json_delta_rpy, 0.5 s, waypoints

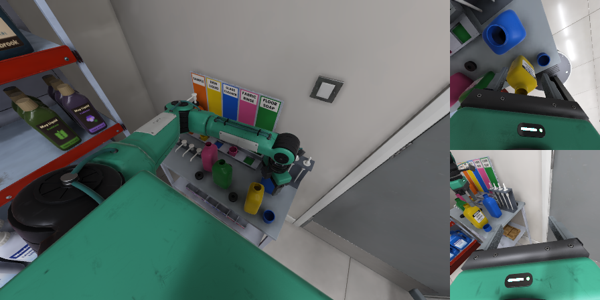R 367 -384 253, 79 54 -30, 56 -83 -1, 100. L 462 57 187, 1 0 -100, -65 -76 0, 74. Base. Camera 118 40 739, 54 35 -76, 55 -84 0

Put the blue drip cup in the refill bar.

{"right": {"position": {"x": -0.2, "y": -0.1, "z": 0.1}}, "left": {"position": {"x": -53.4, "y": -52.3, "z": -58.8}, "rotation": {"roll": 0.0, "pitch": 0.1, "yaw": -15.4}}, "base": {"forward": 0.1, "left": -0.1, "turn_left": 0.0}}
